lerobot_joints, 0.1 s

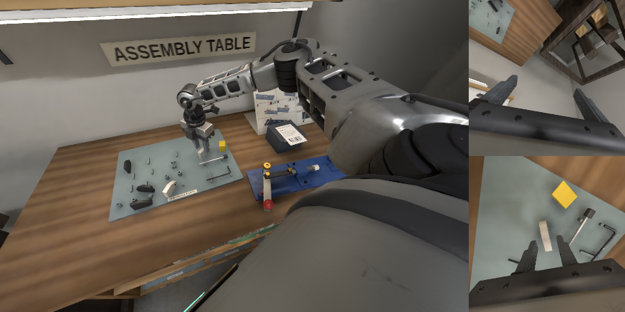R joints 91 35 -113 77 -84 69 111, 520 -220 904, 0 0 -100, -94 -34 0, 38. L joints -11 134 59 79 113 -110 -147, 380 343 1440, 44 16 -88, -19 98 8, 110. Torso joints 465. Base. Head -39 48. Camera 102 -49 1336, 52 -42 -74, -62 -78 0
{"right_j1.pos": 91.5, "right_j2.pos": 35.3, "right_j3.pos": -113.3, "right_j4.pos": 77.4, "right_j5.pos": -83.7, "right_j6.pos": 68.7, "right_j7.pos": 110.9, "right_grip.pos": 34, "left_j1.pos": -11.5, "left_j2.pos": 134.4, "left_j3.pos": 59.3, "left_j4.pos": 78.6, "left_j5.pos": 113.2, "left_j6.pos": -109.9, "left_j7.pos": -147.0, "left_grip.pos": 100, "t1.pos": 464.5, "forward.pos": 0.0, "left.pos": 0.0, "turn_left.pos": 0.0, "pan.pos": -38.6, "tilt.pos": 47.9}

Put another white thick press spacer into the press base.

{"right_j1.pos": 91.1, "right_j2.pos": 35.1, "right_j3.pos": -113.3, "right_j4.pos": 77.0, "right_j5.pos": -83.9, "right_j6.pos": 68.4, "right_j7.pos": 110.8, "right_grip.pos": 34, "left_j1.pos": -11.5, "left_j2.pos": 134.5, "left_j3.pos": 59.3, "left_j4.pos": 78.6, "left_j5.pos": 113.2, "left_j6.pos": -109.9, "left_j7.pos": -147.0, "left_grip.pos": 100, "t1.pos": 464.5, "forward.pos": 0.0, "left.pos": 0.0, "turn_left.pos": 0.0, "pan.pos": -38.5, "tilt.pos": 48.0}
